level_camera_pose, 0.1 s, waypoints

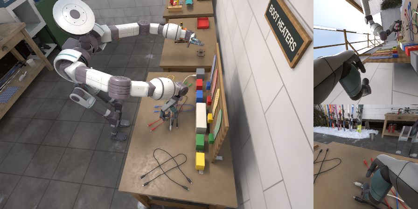R -25 1070 694, 11 86 -50, -99 15 2, 11, tips 24 36 133, 26 80 135, 8 54 93. L 297 873 1316, 72 7 -69, 54 57 62, 10, tips 24 -36 133, 26 -80 135, 8 -54 93. Base. Camera 1127, -9 78 62, 99 11 0
R494767424511586450401515502011t500500500i500500500m500500500 L574718579572507431554557562010t500500500i500500500m500500500 B500500500

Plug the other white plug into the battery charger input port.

R493769423510586449401514503011t500499500i500500501 L574718579571507430555557562011
